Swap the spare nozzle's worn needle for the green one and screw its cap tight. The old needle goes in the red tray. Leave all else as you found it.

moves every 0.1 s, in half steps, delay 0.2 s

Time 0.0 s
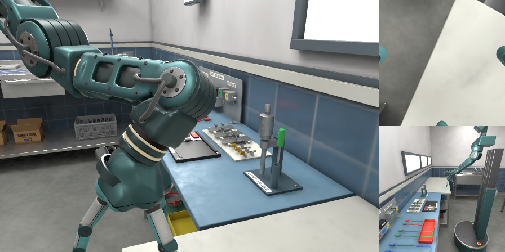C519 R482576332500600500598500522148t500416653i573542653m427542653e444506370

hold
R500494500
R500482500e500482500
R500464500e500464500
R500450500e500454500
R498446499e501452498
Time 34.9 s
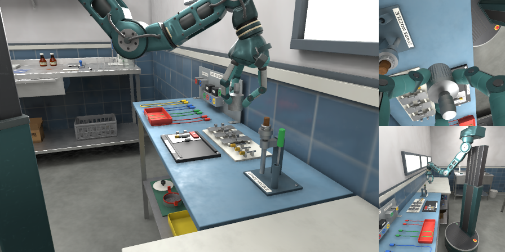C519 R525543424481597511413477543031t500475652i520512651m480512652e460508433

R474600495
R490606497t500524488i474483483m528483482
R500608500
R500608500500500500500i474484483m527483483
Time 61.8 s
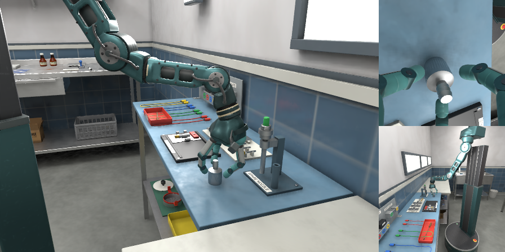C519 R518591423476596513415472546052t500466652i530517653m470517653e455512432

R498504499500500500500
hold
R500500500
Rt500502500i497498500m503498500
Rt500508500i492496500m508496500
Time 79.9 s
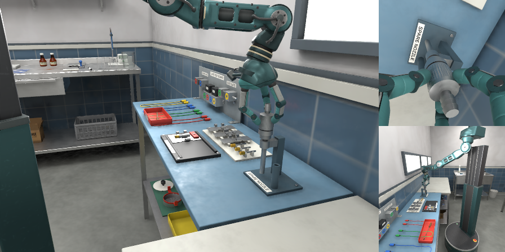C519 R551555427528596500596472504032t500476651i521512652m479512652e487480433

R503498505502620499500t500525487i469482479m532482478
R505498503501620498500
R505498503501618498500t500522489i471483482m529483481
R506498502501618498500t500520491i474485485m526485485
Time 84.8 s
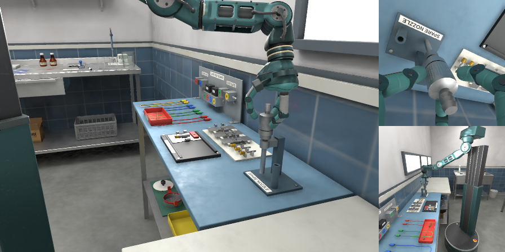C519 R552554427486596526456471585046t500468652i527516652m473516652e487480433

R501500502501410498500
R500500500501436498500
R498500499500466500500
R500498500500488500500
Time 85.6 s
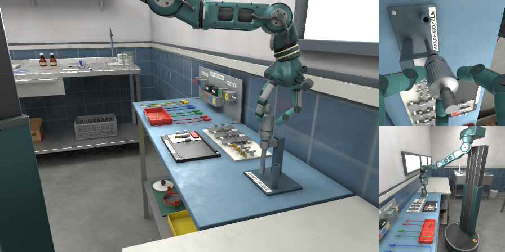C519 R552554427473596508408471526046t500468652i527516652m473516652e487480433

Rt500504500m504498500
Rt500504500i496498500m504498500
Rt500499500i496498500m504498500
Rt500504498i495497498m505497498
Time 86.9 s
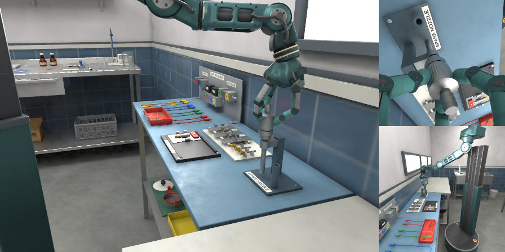C519 R552554427477596516420472554032t500475651i521512651m480512652e486481433

R494500500500618500500t500520491i475485485m525485485
R494500500502618501500t500522490i473484483m526484483
R493500502502618501500t500521490i474485484m526485484
R495500503501620502500t500520491i475485485m525485485
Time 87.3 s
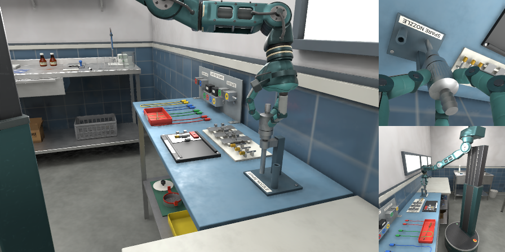C519 R552554427497596528487472595032t500476651i521512651m480512652e486482433

R495500505501620502500
R497500505500618500500t500522490i473484483m527484483
R497500505500618500500t500521490i474485484m526485484
R498500506502618501500t500522490i473484483m527484483
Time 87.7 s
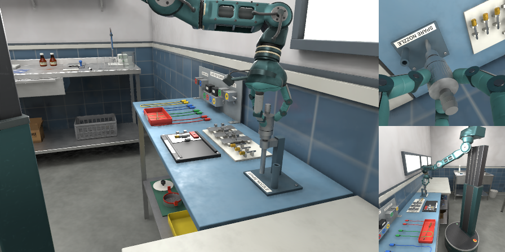C519 R551554427519596521563472572032t500475651i521512651m480512652e487480433

R498500506502618499500t500520491i475485485m525485485
R500500506501618498500t500523489i472483482m528483481
R500500506501620498500t500520491i475485485m525485484
R503498505502620501500i475485485
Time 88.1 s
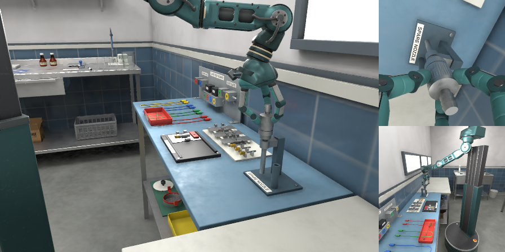C519 R551554427529596497595471491032t500476651i521512651m480512652e487480433

R503500505502618499500i475485485
R505500503501618498500t500523489i471483482m528483481
R505498503499618498500t500522489i472484482m527484482
R506498502500618500500t500520491i475485485m525485485
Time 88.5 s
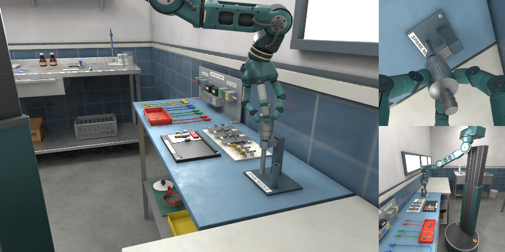C519 R551554427518596479564472428032t500476651i521512651m480512652e488479433

R506500502501618498500t500523489i471483481m528483481
R504500499499620498500t500526487i468481478m531481478
R504498499499620498500t500525488i469482480m531482479
R503498497498618499500t500526487i468481478m531482478
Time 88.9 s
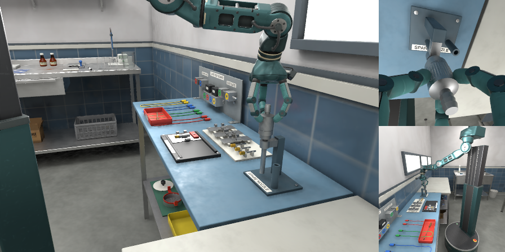C519 R552555428496596472488472405032t500476651i521512651m480512652e488479432

R503500497498618499500t500528484i465479474m534480474
R503498497498614499500
R501498496498594499500t500528485
R501498498498568499500t500527486
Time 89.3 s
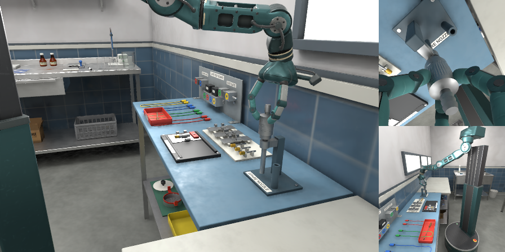C519 R552555428475596487416472454031t500476651i521512651m480512651e487480432

R499498498498538499500
hold
Rt500523488m535480473
hold
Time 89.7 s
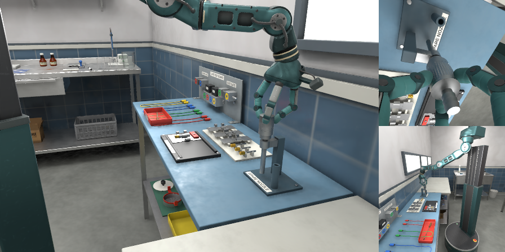C519 R553555428473596498404473490030t500479650i523513652m480512652e487481432

Rt500517492i471483483m528484482
Rt500506498i489494496m510494496
R494498498498502501500t500499500i500500501m499500500
Ri501500500
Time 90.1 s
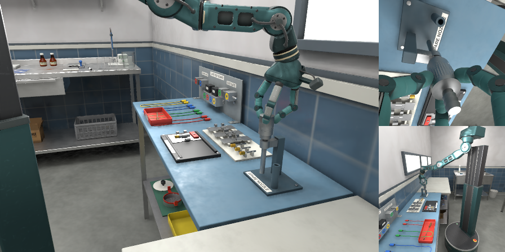C519 R553555428473596498404473491031t500479650i523513652m480512652e487481433

R494498498t500499499i501500499m499501499
R495490497499502502500t500499499i501500499m498501499
R497478497t500495500i504502500m494504500
R499454498t500490501i507504500m492505501
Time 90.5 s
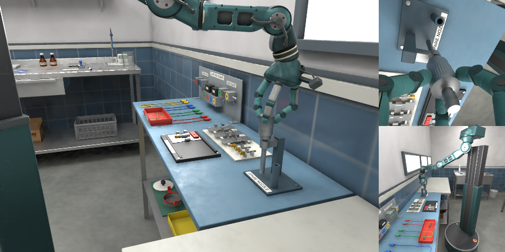C519 R552554428472596498404472492037t500475651i526515652m478513652e486481433

R496434499t500488502i505503500m493504501
R492420500499498502500t500493501
R481418501499496502500t500498501
R457430505500488500500
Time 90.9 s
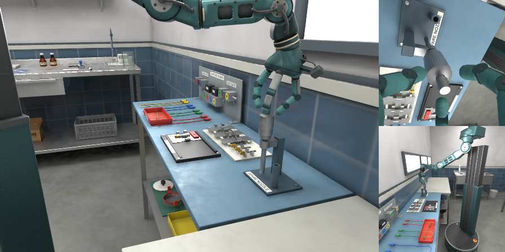C519 R552546427472596498404472492052t500466652i531518652m471517652e485483433

R432452507499482502500
R422466506499480502500
R428472507499482502500
R447482504499486502500
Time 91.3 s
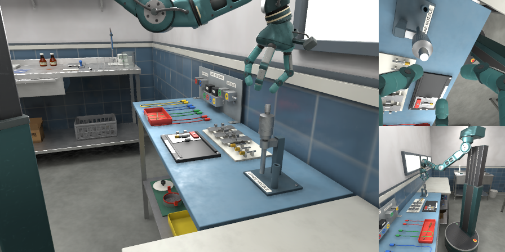C519 R542531428473596495405472483055t500464652i531518652m469518652e477494433

R468490504501490502500
R487496501
hold
R500500500499500502500
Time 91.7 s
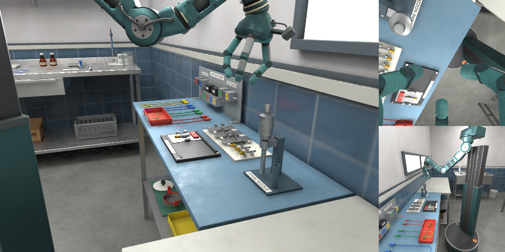C519 R532527429473596493407472475055t500464652i531518652m469518652e473498434

hold
hold
R500500500
hold
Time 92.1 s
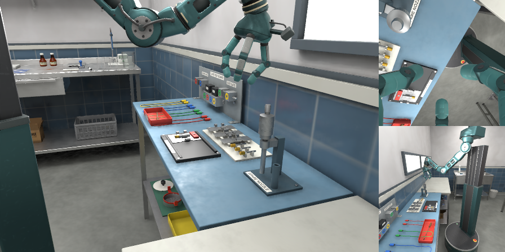C519 R532527429472596493408471475055t500464652i531518652m469518652e473498434

hold
hold
hold
hold
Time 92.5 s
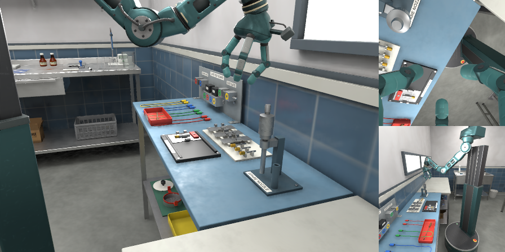C519 R532527429472596493408471475055t500464652i531518652m469518652e474498434

hold
hold
hold
hold
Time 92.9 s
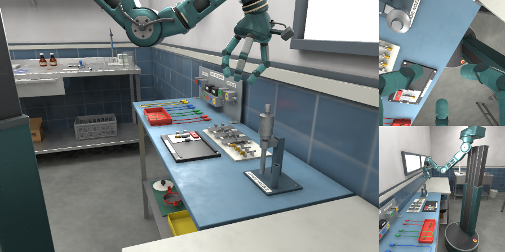C519 R532527429472596493408471475055t500464652i531518652m469518652e474498434

done
